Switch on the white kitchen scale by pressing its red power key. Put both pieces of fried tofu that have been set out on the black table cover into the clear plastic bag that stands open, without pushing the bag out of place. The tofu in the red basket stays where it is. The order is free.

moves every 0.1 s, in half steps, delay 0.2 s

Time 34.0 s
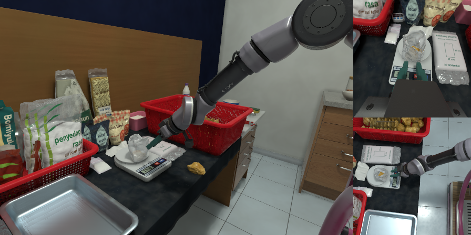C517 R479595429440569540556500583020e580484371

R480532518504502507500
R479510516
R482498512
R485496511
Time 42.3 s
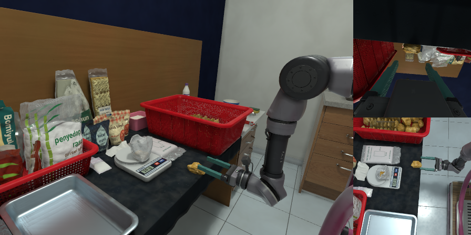C517 R532605428418493556444500417070e588515382

R492524507
R491520505501500502500
R494512501
hold
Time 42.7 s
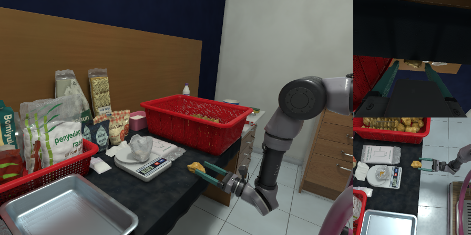C517 R530611431418486555444500417066e590525382

hold
R502498499500500500465
hold
hold
R499496498
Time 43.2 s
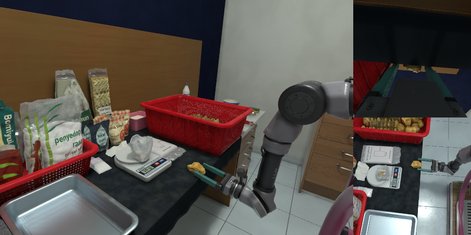C517 R530613431418486555444500417066e590526382

hold
R499498498500500500497
hold
hold
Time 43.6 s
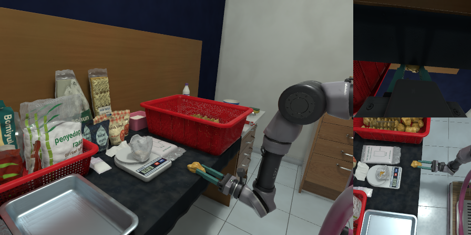C517 R530612431418486555444500417029e590526382

hold
hold
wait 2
R502472499
R499444498
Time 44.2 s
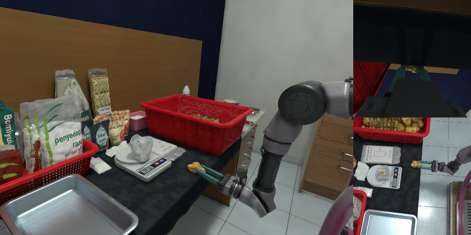C517 R530613431418486555444500417029e590526382

R491426500498500497500
R479420500494500494500
R461414504487502484500
R445414508478504473500
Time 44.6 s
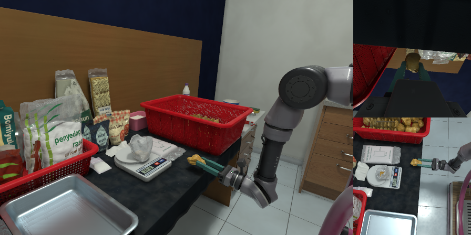C517 R528599431418489556444499417029e587510381

R431412509473504469500e454346422
R429416508473504467500e471356420
R424424508472504466500
R420432508469506465500
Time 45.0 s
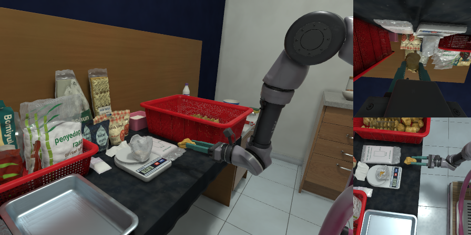C517 R514581433419517557442497419029e578479367

R417446507468508463500
R417458507468508463500
R422472505466506464500
R429482503467508466500
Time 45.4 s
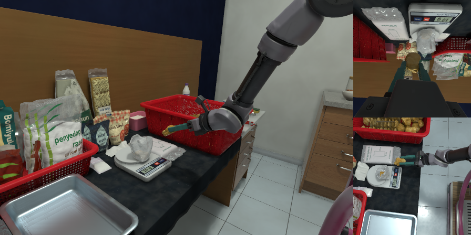C517 R495569435430549552438495422029e577462354

R432488506470508466500
R429490505473508467500
R441492510475508472500
R451496502479506479500
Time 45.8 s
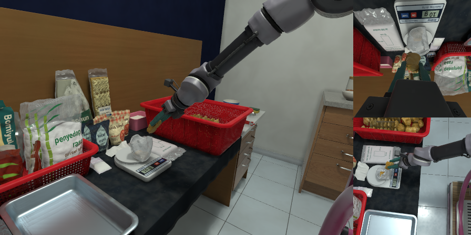C517 R479566437448575542432494427029e581467364

R471496502486502487500
hold
hold
R500498496500502500500
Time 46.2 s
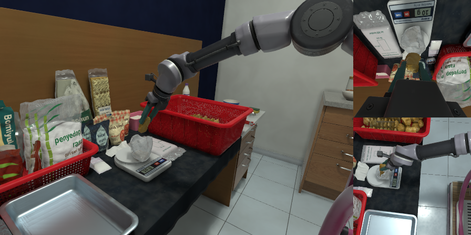C517 R472566438458584535430494429029e578482368

hold
R501498497500500500500
hold
hold
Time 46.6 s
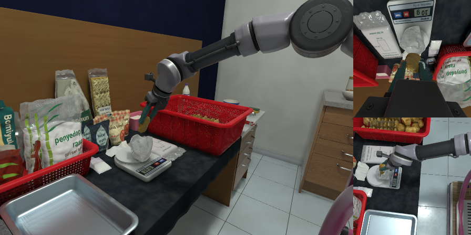C517 R472566437458584535429494429029e578482368

hold
R490510499500502500500
R482524501501506502500
R482530501503506501500
R488526502503504501500
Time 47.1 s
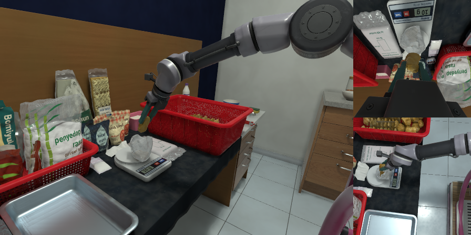C517 R470568437458584535429494430029e576488367

R490526503501504502500
R494526501501504502500
R496522500502502503500
R496518500
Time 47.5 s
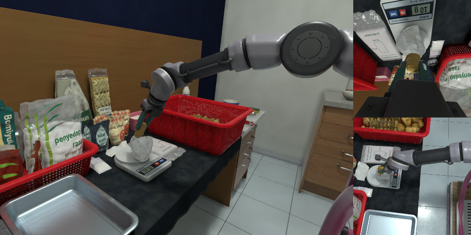C517 R468574438459583537426494433029e574498366

R498518501504500503500
R498518501
R498514501504500503500
R499516503505500504500
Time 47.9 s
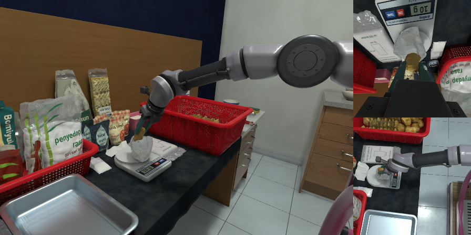C517 R467579439458582539426494433029e574501365

R498516501505500504500
R497516504503500505500
R496514505503498505500
R495512507506498506500
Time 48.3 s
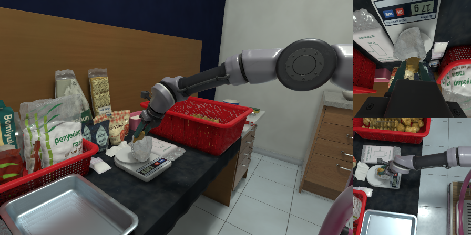C517 R466583440456580541426494433029e574503365

R494512506506498506500
R494512506506496506500
R495510507507494505500
R495506507507494505500
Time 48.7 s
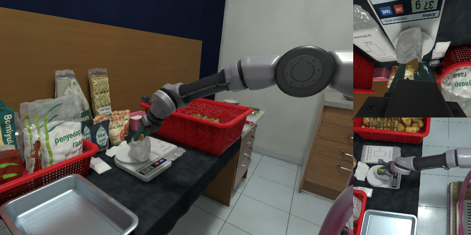C517 R465587441452576543428493431029e574507366

R497502504
hold
hold
hold
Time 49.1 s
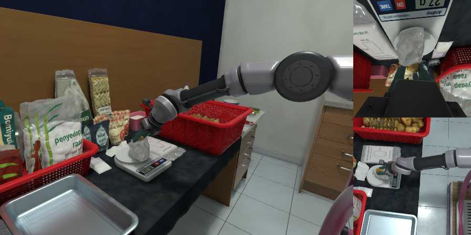C517 R464588443448573544430494429029e575508366

hold
hold
hold
hold
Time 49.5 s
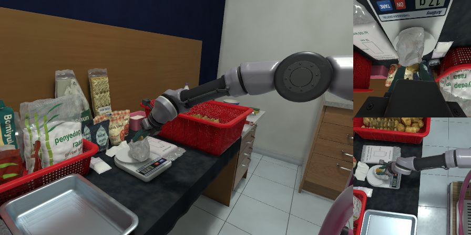C517 R464588443448573544430494429029e575508366

hold
hold
hold
hold
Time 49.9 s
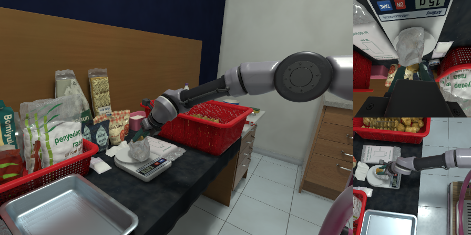C517 R464588443448573544430494429029e575508366

hold
hold
hold
hold
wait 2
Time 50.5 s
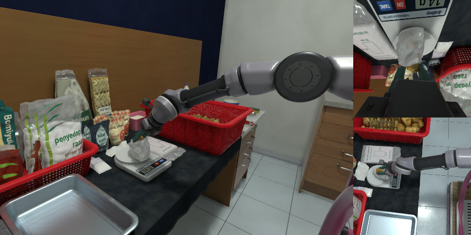C517 R464588443448573544430494429029e575508366

hold
hold
hold
hold
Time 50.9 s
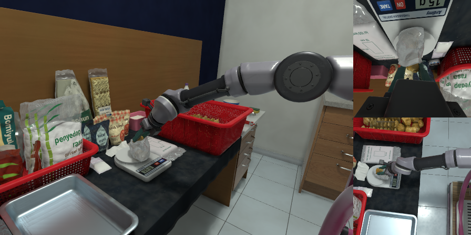C517 R464588443448573544430494429029e575508366

hold
hold
hold
hold
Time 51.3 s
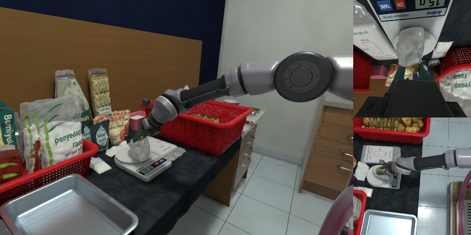C517 R464588443448573544430494429029e575508366

hold
hold
hold
hold
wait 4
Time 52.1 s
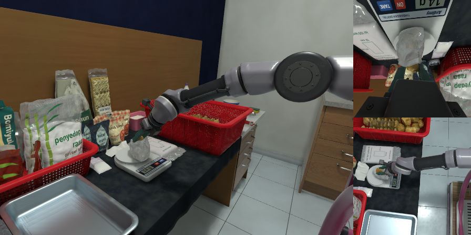C517 R464588443448573544430494429029e575508366

hold
hold
hold
R498498501504500503500
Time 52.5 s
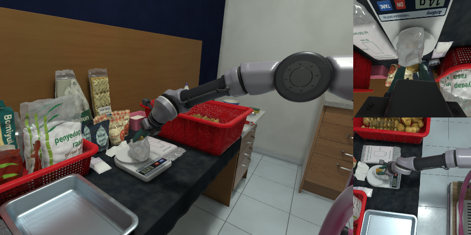C517 R464588443448573544430494429029e575508366

R495500503505500504500
R493502504504498507500
R494502506505498509500
R493500508505500509500
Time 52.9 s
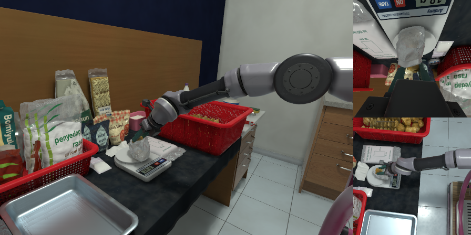C517 R463589444446571545431493428029e575510366

R491500505504500507500
R492500507506498506500
R492500507507498508500
R492500507507498508500
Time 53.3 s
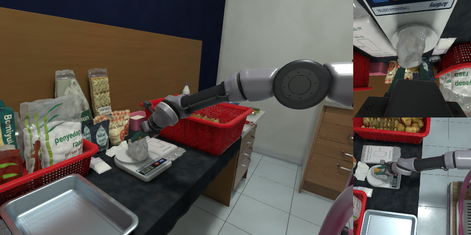C517 R461590445442566547432492428029e575513366

R493496504506498506500
R497498502
hold
hold
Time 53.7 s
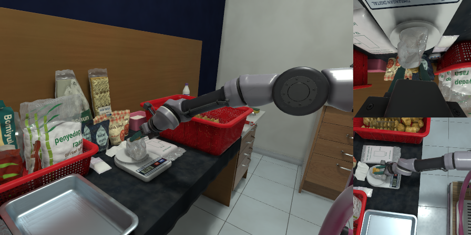C517 R460590447439562549433492426029e575516366

hold
hold
R501496497
hold
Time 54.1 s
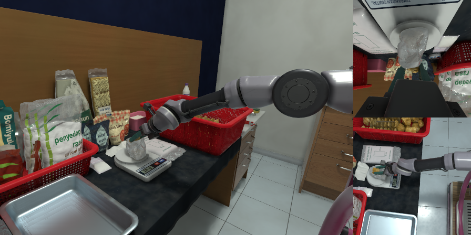C517 R460590447439562549433492426029e575517366

R497498499502500503500
R495498503506498506500
R493500504508498509500
R493500504509498511500
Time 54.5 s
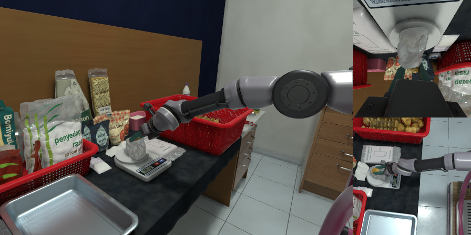C517 R459590447437560550433492426029e575518366

R494500501508498509500
R496498500506500506500
hold
hold
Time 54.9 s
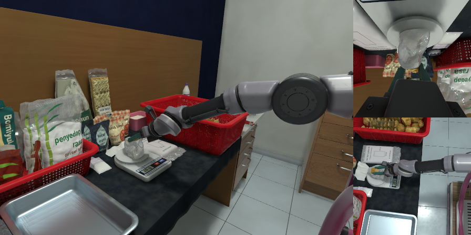C517 R457591448433553552435491425029e575520364

hold
hold
hold
hold
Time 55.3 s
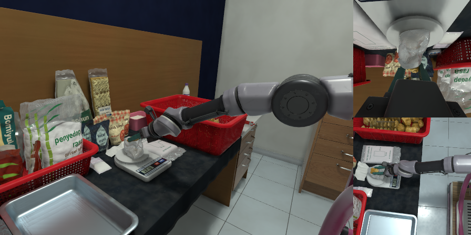C517 R457591448433553552434491425029e575521364

hold
hold
hold
hold
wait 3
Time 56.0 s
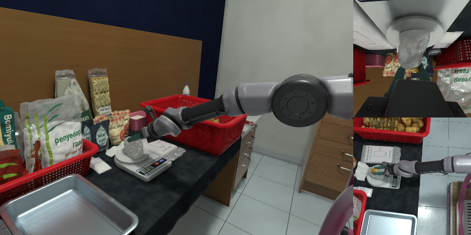C517 R457591448433553552434491425029e575521364

hold
hold
hold
hold
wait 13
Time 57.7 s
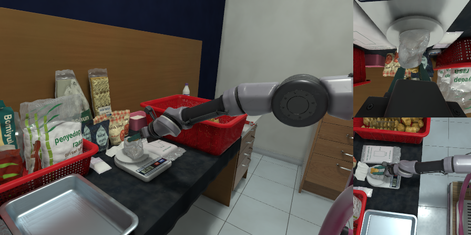C517 R457591448433553552434491425029e575521364

hold
hold
hold
hold
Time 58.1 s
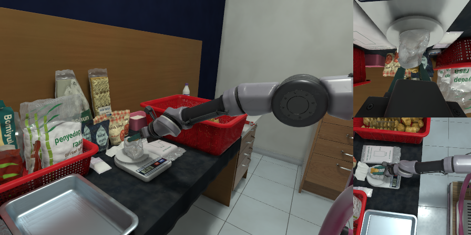C517 R457591448433553552434491425029e575521364

hold
hold
hold
hold
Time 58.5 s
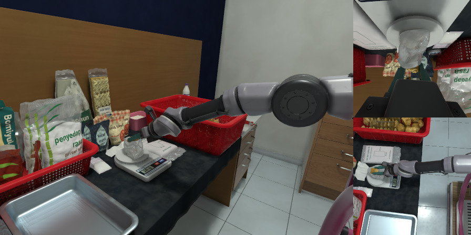C517 R457591448433553552434491425029e575521364

hold
hold
hold
hold
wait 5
